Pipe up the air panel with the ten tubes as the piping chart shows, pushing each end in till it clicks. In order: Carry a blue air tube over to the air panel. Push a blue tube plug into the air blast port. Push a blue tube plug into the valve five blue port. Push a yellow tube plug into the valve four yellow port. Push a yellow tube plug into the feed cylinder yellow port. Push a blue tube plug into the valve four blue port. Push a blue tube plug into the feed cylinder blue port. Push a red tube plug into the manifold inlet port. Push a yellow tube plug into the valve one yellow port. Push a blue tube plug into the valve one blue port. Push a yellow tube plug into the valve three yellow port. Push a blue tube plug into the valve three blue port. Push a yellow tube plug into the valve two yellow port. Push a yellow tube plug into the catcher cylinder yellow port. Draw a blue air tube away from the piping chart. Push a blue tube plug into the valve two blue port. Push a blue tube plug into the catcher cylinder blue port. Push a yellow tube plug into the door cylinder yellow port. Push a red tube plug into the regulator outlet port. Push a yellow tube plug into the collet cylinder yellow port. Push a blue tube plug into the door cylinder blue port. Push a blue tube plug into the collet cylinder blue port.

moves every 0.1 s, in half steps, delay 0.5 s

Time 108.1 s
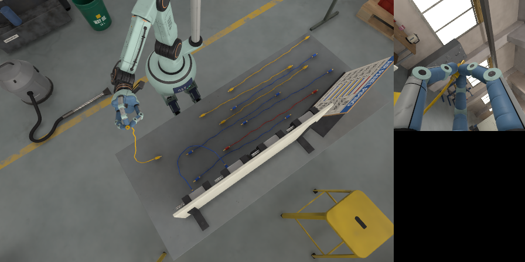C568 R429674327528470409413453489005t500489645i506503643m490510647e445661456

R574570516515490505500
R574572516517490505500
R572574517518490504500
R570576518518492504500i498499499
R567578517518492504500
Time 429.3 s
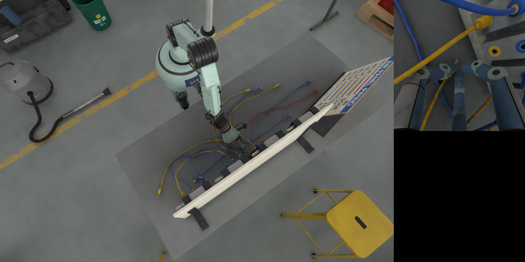C568 R533805337555559440456460420008t500487645i511506645m490506645e489687403

R512498485i497499499m504494497
R505484496t500500499i501501500m500496498
R494470508t500492501i508505502m493501500
R479468524t500487502i513508503m488506502
R466478535t500488502i512507503m488507503
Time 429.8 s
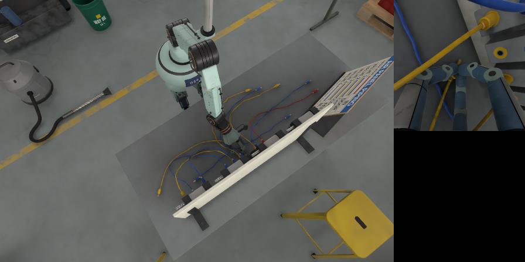C568 R534807336555559440456460420001t500491645i506503643m494507645e490689402

R468488535i508505502
R476496528
R486502514
R495502504
R500500500
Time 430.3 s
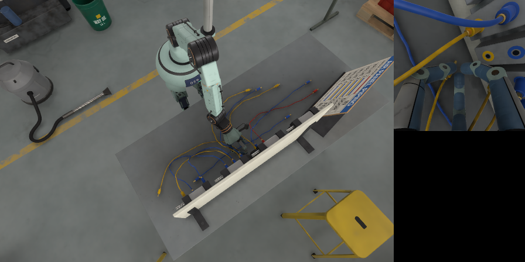C568 R533802337555559440456460420013t500484645i512507644m488507645e489685405

hold
hold
R511506488500498500500
R521512476
R525526470
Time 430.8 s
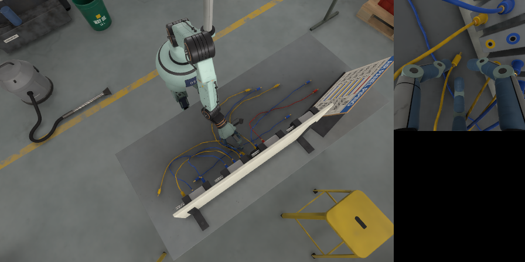C568 R528800343555559440456460420029t500477646i520511646m480511647e486682406

R522534473500498500500
R515536482
R506530492t500505500i495497500m505497500
R499522498t500510501i490494500m509494500
R498520501t500508502i490494500m508493501
